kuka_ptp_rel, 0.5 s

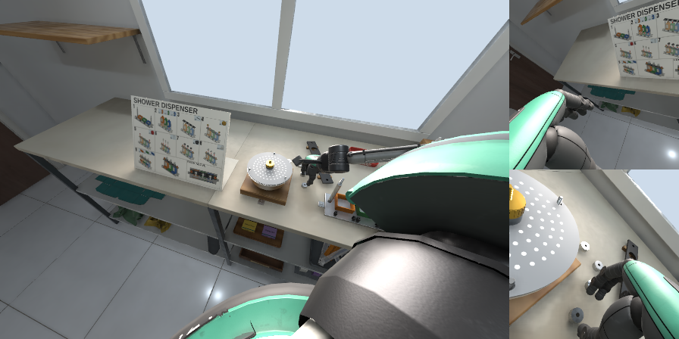R joints 61 102 -96 126 28 -47 89, 338 -452 55, 0 0 -100, 85 -53 0, 39, tips 15 20 124, 24 73 125, 7 74 125, -10 41 66, -21 39 60. L joints 90 66 -53 132 79 -100 60, 380 196 391, 0 0 -100, -100 0 0, 96, tips 15 12 123, 21 -106 124, 4 -106 125, -13 -107 122, -28 -104 102. Torso joints 356. Base. Head -32 45. Camera 82 -43 554, 58 -37 -72, -53 -85 2

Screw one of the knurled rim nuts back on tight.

R: PTP_REL {A1 -2.07, A2 -4.55, A3 -3.25, A4 -3.66, A5 -6.76, A6 1.27, A7 6.65}
R: GRIP(34.7)
R: SET_thumb({thumb_x 0.8, thumb_y 4.3, thumb_z -0.5})
R: SET_index({index_x -1.1, index_y -0.9, index_z 0.0})
R: SET_middle({middle_x -0.5, middle_y -2.9, middle_z -0.6})
R: SET_ring({ring_x 0.0, ring_y -1.0, ring_z -0.1})
R: SET_little({little_x -0.2, little_y 1.0, little_z 0.0})
L: PTP_REL {A1 -0.01, A2 0.08, A3 0.03, A4 0.04, A5 0.04, A6 0.03, A7 -0.02}
